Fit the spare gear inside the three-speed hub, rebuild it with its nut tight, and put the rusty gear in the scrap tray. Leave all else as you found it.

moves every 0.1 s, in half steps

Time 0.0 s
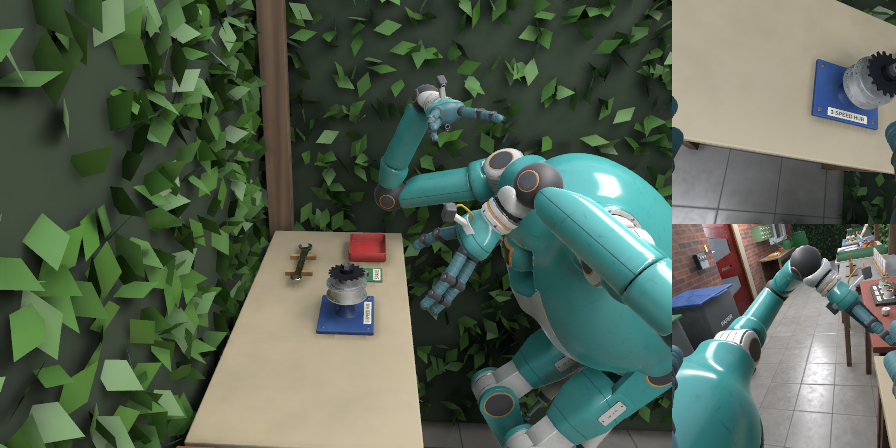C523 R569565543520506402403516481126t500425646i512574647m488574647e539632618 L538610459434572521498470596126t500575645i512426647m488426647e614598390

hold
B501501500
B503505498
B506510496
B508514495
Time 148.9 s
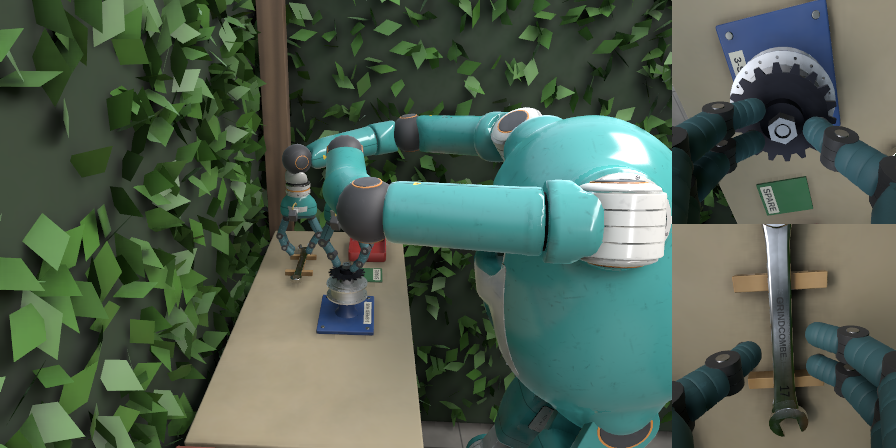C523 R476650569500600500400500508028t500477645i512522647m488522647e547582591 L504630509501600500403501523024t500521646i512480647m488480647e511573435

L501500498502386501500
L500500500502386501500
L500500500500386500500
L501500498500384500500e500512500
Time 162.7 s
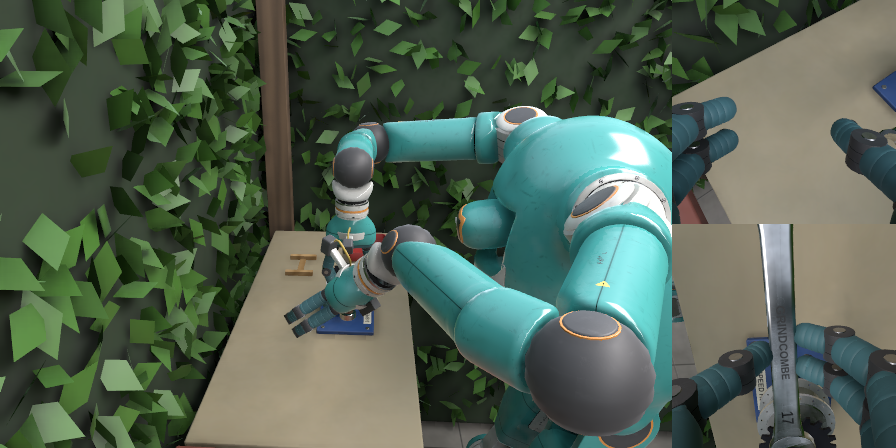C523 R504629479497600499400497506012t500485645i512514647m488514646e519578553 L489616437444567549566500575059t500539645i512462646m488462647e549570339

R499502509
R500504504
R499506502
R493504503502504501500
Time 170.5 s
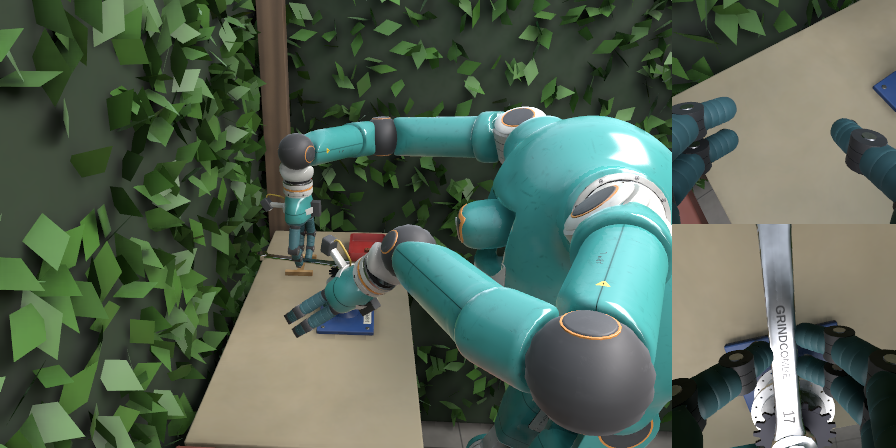C523 R480630515500600503524497597012t500485645i512514647m488514646e527578570 L489616437444567549566500575059t500539645i512462646m488462647e549570339

R501500503500504500500
R501498503
R499498502
R496498500
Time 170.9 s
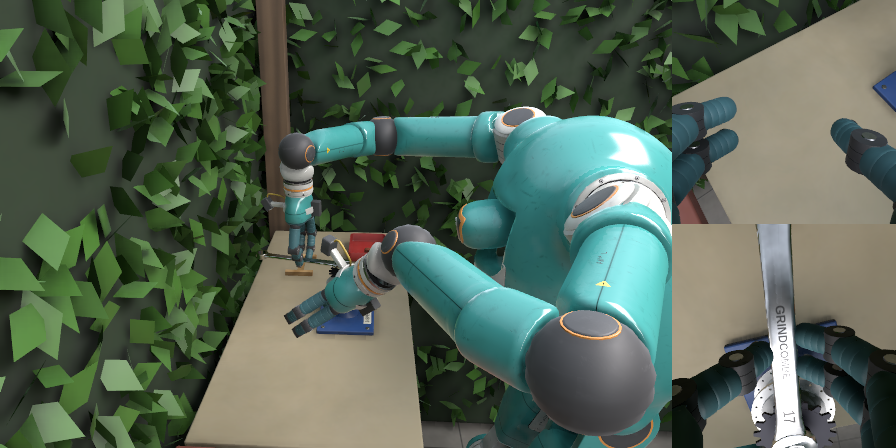C523 R480630515500600503526497596012t500485645i512514647m488514646e527578570 L489616437444567549566500575059t500539645i512462646m488462647e549570339

R493500500
R490498501
hold
hold
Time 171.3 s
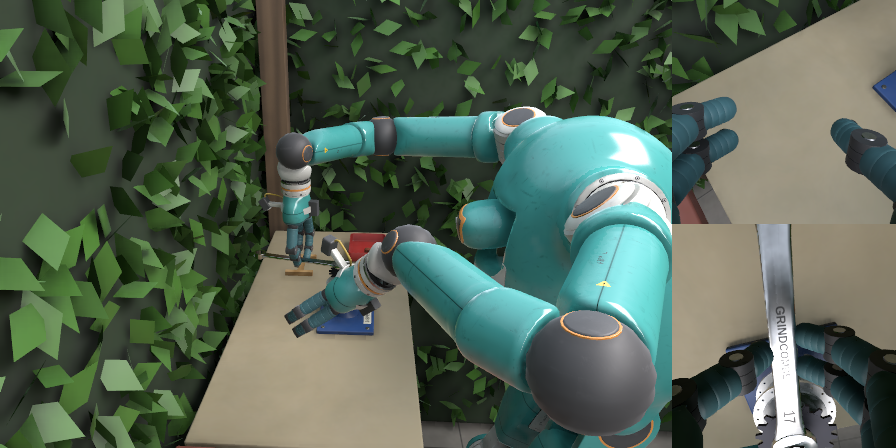C523 R479630515500600503526497596012t500485645i512514647m488514646e527578570 L490616437444567549566500575059t500539645i512462646m488462647e549570339

hold
R491500499
R484498500
R475494499
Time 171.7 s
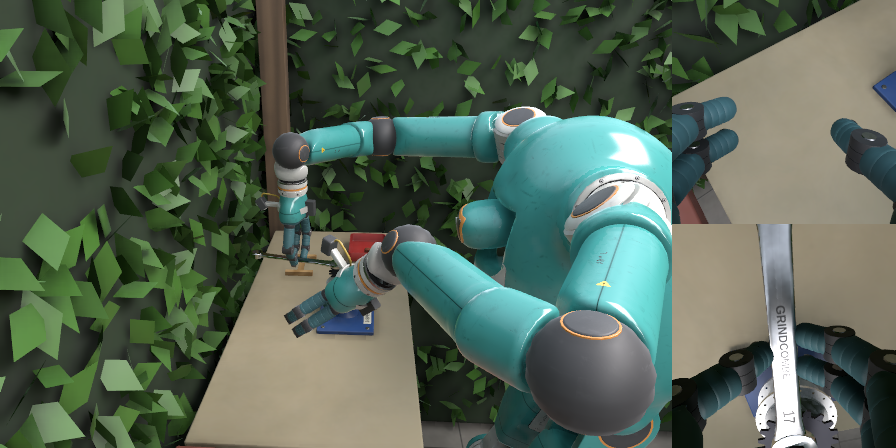C523 R477630515500600504526496596012t500485645i512514647m488514646e526578569 L489616437444567549566500575059t500539645i512462646m488462647e549570339

R473488498
R479470504
R485454514500496500500
R495464539500466500500
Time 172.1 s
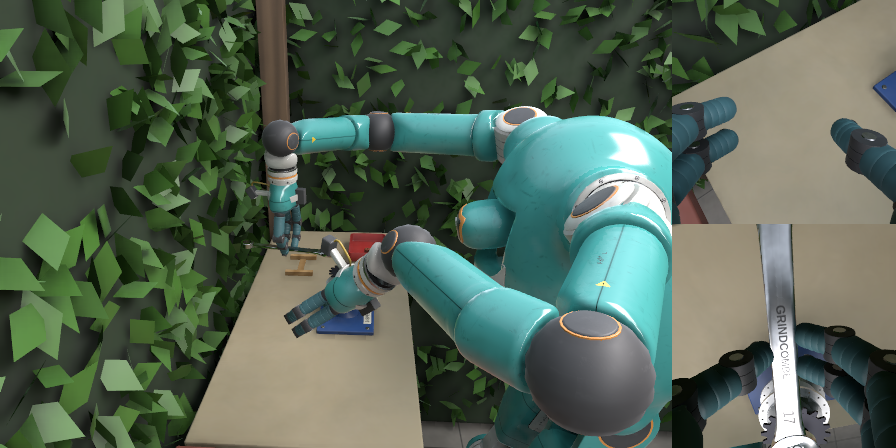C523 R472623517500600503522497598012t500485645i512514647m488514646e525575567 L489616437444567549566500575059t500539645i512462646m488462647e549570339

R502484567497434501500t500521490i500485494m500483493
R507498589497414501500
R507500600499404502500
R508500603500402500500
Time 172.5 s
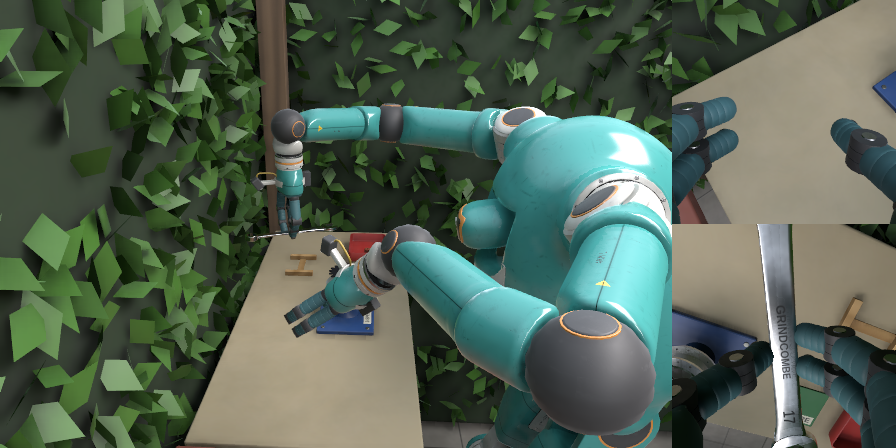C523 R474622537498600502458497591012t500485645i512514647m488514646e533572579 L489616437444567549566500575059t500539645i512462646m488462647e549570339

R508498606500402500500
R508500603500402500500
R506504597501402503500
R506516586501406503500
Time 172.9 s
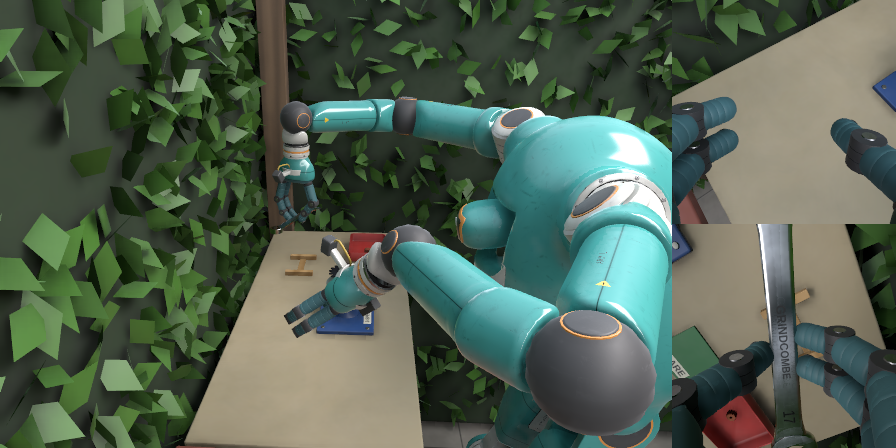C523 R476623559497600500408497539012t500485645i512514647m488514646e544571590 L489616437444567549566500575059t500539645i512462646m488462647e549570339

R506530571502416501500
R502552550502448501500
R503572534
R501582517
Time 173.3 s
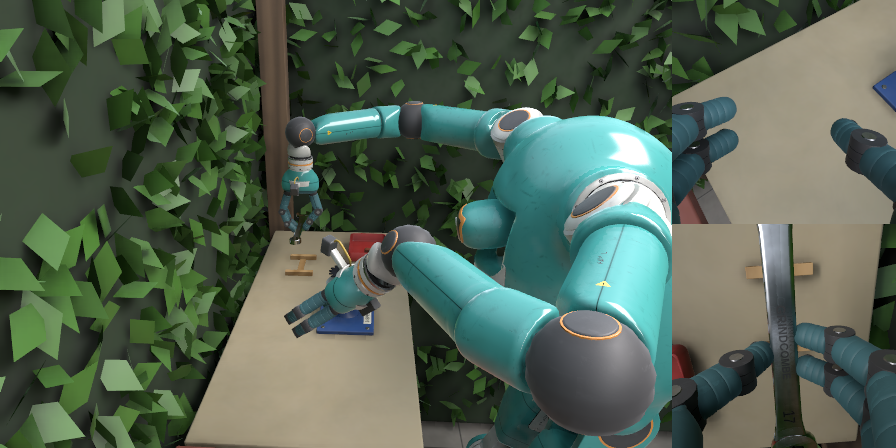C523 R477634569496600500400496508012t500485645i512514647m488514646e549574594 L489616437444567549566500575059t500539645i512462646m488462647e549570339

R500584504
R499582497
R501578498
R500560500
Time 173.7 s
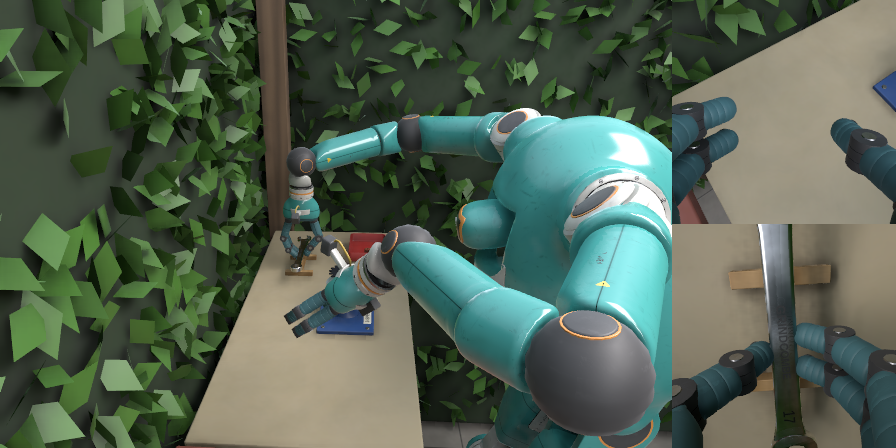C523 R477654570497600500400497508012t500485645i512514647m488514646e549582593 L489616437444567549566500575059t500539645i512462646m488462647e549570339

R500540500
R500522500
R500514500t500516493i500488496m500486495
Rt500505498i500496499m500495499
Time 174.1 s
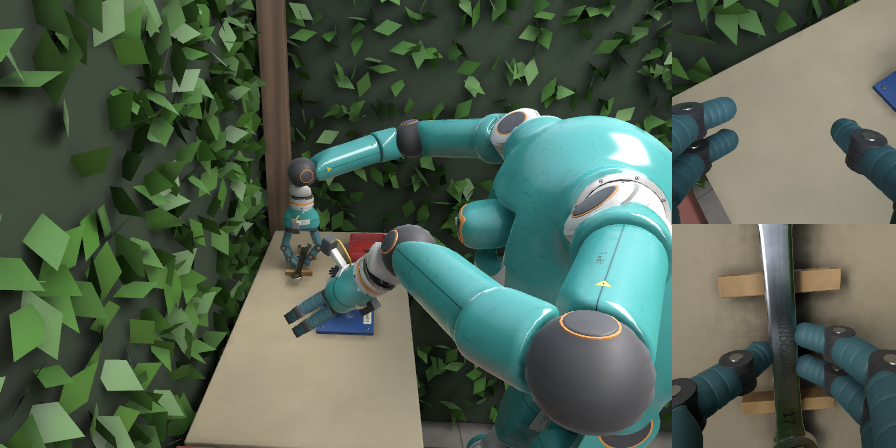C523 R477659570496600500400496509012t500485645i512514647m488515646e549585592 L489616437444567549566500575059t500539645i512462646m488462647e549570339

Rt500499500i500501500m500501500
Rt500498500i500502500m500502500
Rt500497500i500503500m500503500
Rt500496500i500504500m500504500
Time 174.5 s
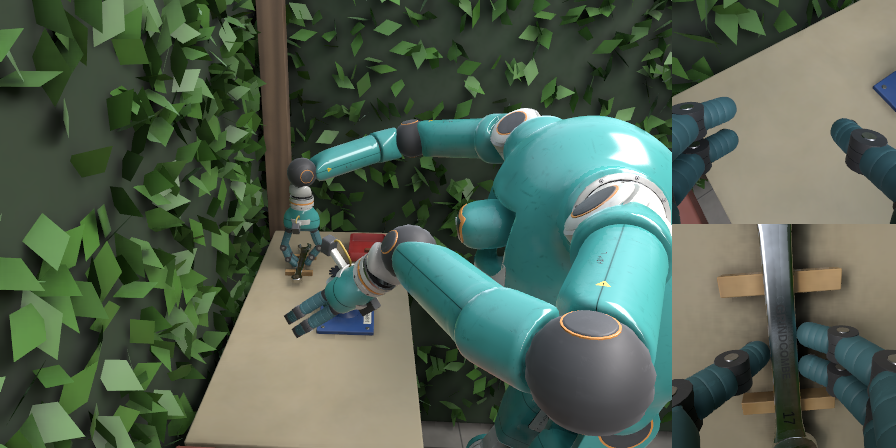C523 R477659570496600500400496508018t500482645i512517647m488517647e549585592 L489616437444567549566500575059t500539645i512462646m488462647e549570339

Rt500491500i500509500m500508500
Rt500493500
hold
hold
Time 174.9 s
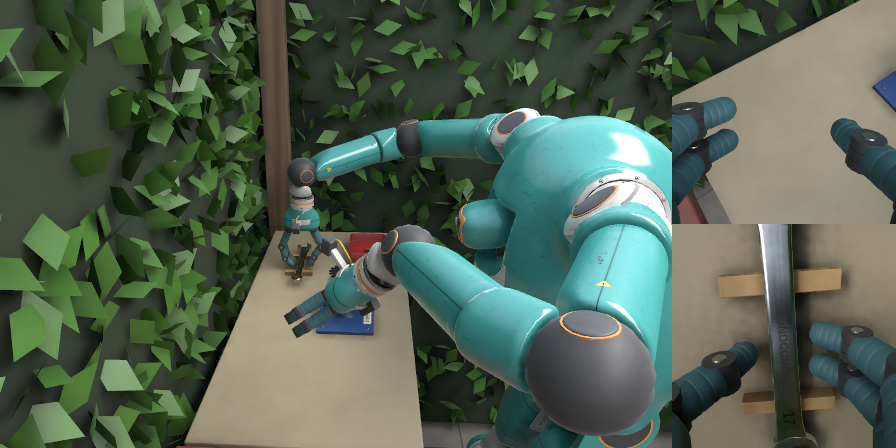C523 R477659570496600500400496508033t500474645i512525647m488524647e549585592 L489616437444567549566500575059t500539645i512462646m488462647e549570339

hold
hold
R500486500
R500470500
R498444499
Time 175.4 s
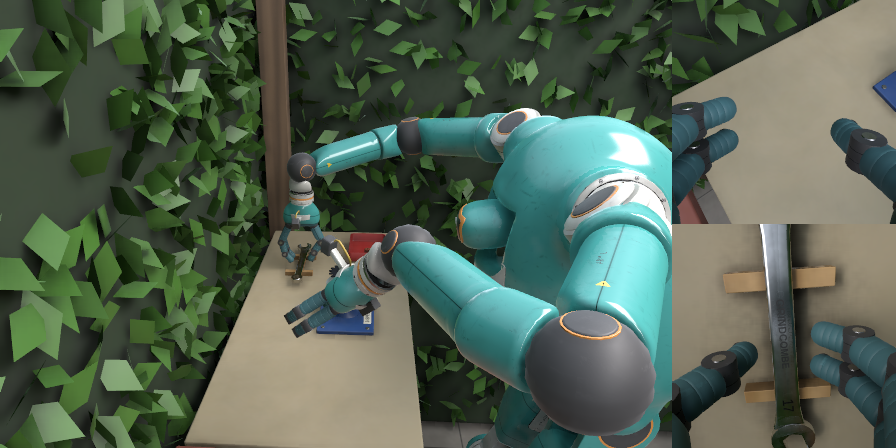C523 R477654570496600500400496508034t500474645i512525647m488525647e549584593 L489616437444567549566500575059t500539645i512462646m488462647e549570339

R499424497
R496422495499502506500
R495436492495506516500t500496501i500504500m500504500
R495450492491510527500t500487501i500512500m500513500
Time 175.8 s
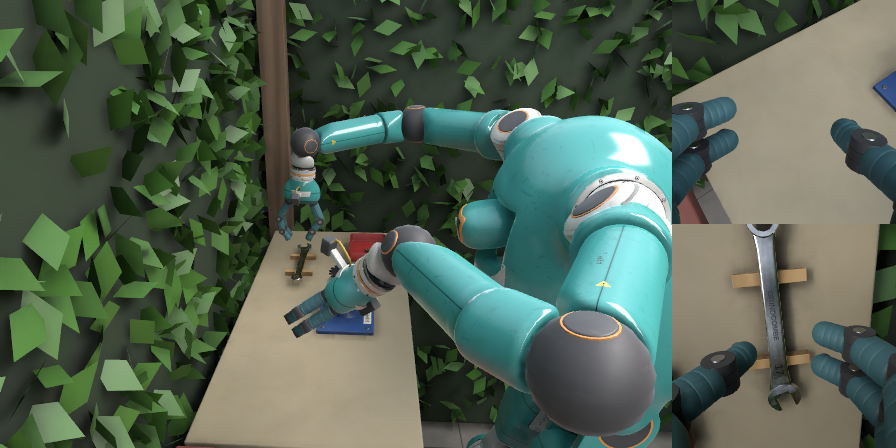C523 R475639568487599498401488512037t500473646i512527647m488526647e551577595 L489616437444567549566500575059t500539645i512462646m488462647e549570339

R495458492488514539500t500487500i500512499
R493458489486516543500
R492456486483516543500
R490456485482514545500i500502500
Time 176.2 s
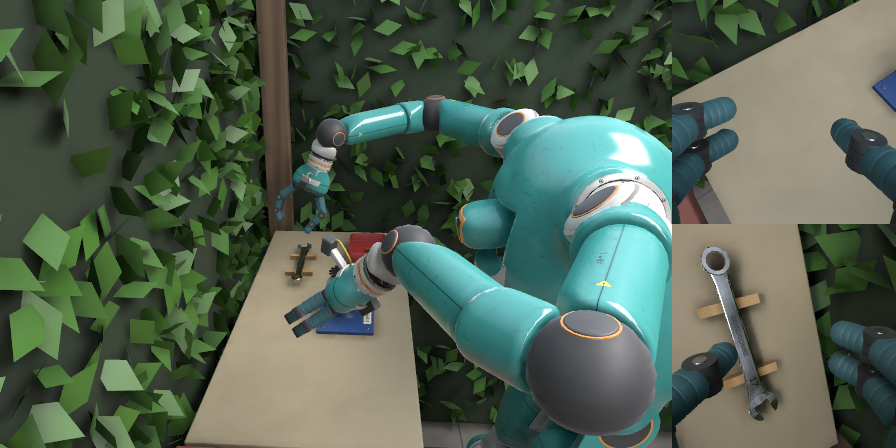C523 R473629566455589492413459526059t500461645i512537646m488537647e564572603 L489616437444567549566500575059t500539645i512462646m488462647e549570339

R490458485482514545500
R489458487481512542500m500501500
R489460487480512541500
R491466488481510535500
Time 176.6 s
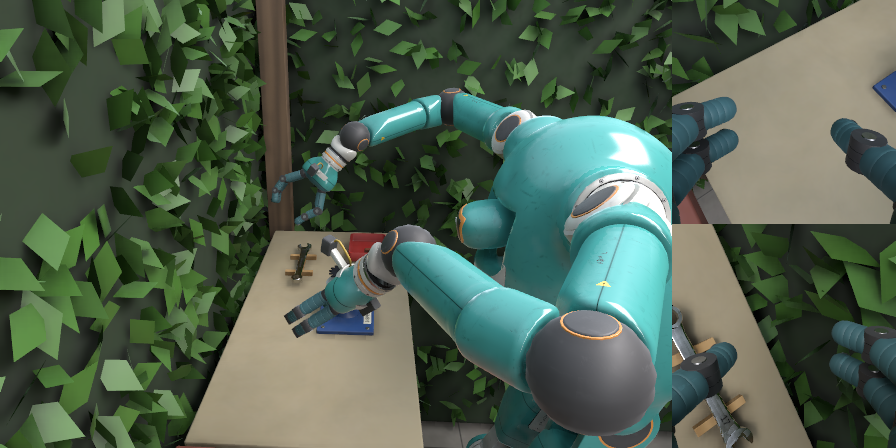C523 R470620563431571487430439539060t500461645i512538647m488538647e576568606 L489616437444567549566500575059t500539645i512462646m488462647e549570339

R493474489484506526500
R496484495491502515500
hold
hold
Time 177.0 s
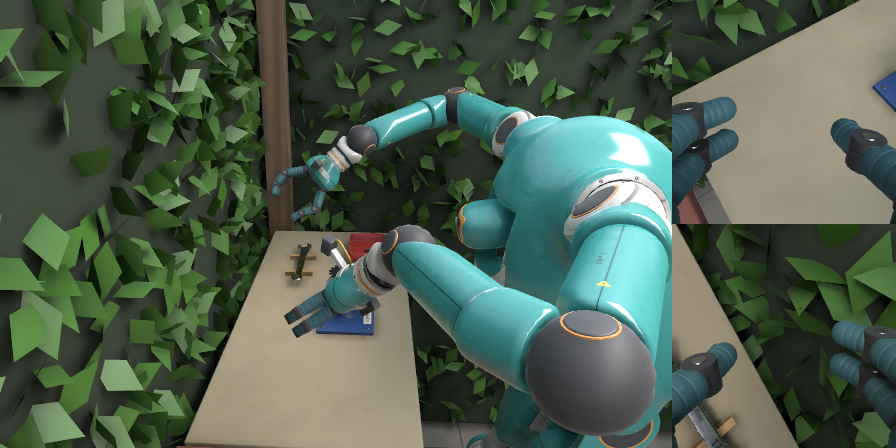C523 R469616561422561484439434545060t500461645i512538647m488538647e579568607 L489616437444567549566500575059t500539645i512462646m488462647e549570339

hold
hold
hold
hold
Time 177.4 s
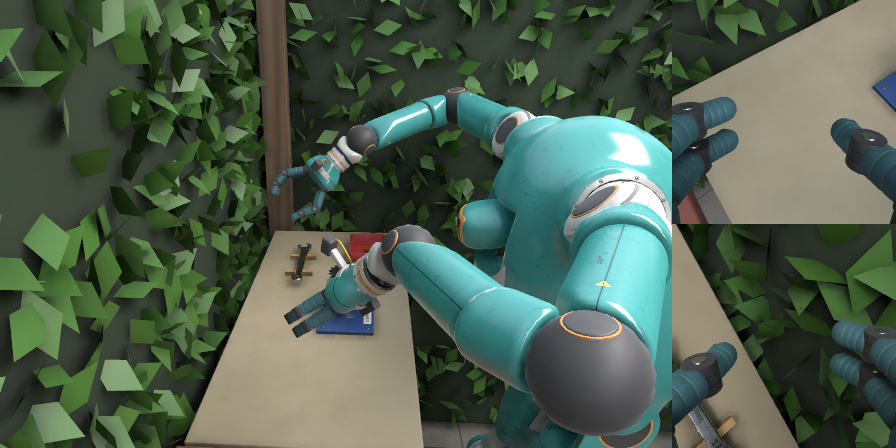C523 R469616561422561484439434545060t500461645i512538647m488538647e579568607 L489616437444567549566500575059t500539645i512462646m488462647e549570339

hold
hold
hold
hold
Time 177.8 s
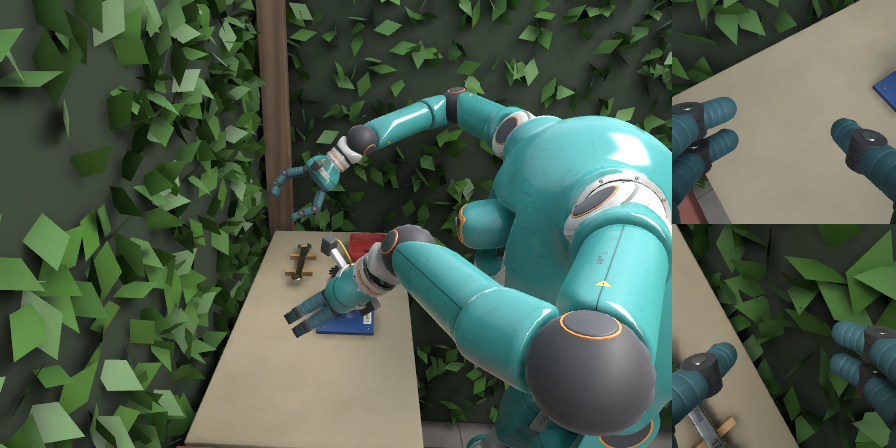C523 R469616561422561484439434545060t500461645i512538647m488538647e579568607 L489616437444567549566500575059t500539645i512462646m488462647e549570339

done
